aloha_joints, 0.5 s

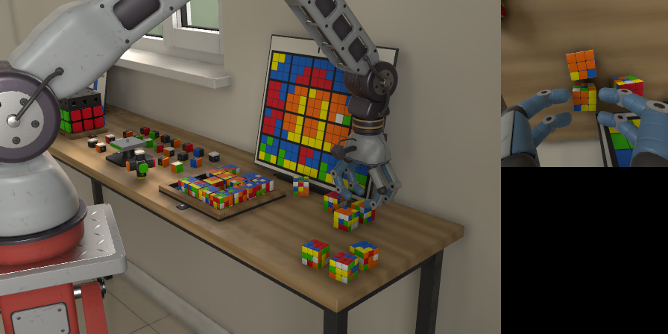R joints 83 51 88 0 41 -101, 359 -626 819, 0 0 -100, 95 31 0, 36, tips 18 -26 130, 18 26 130, -18 26 131, -18 -26 131. Torso joints 415. Base. Camera -568 -62 1286, 89 -31 -34, -34 -94 -2
[1.447, 0.893, 1.538, 0.006, 0.711, -1.768, 0.28, 0.018, -0.026, 0.130, 0.018, 0.026, 0.130, -0.018, 0.026, 0.131, -0.018, -0.026, 0.131, 0.415, 0.000, 0.000, 0.000]

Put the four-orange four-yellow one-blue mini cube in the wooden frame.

[1.447, 0.911, 1.537, 0.006, 0.694, -1.768, 0.19, 0.018, -0.021, 0.130, 0.018, 0.019, 0.130, -0.018, 0.021, 0.131, -0.018, -0.019, 0.131, 0.415, 0.000, 0.000, 0.000]
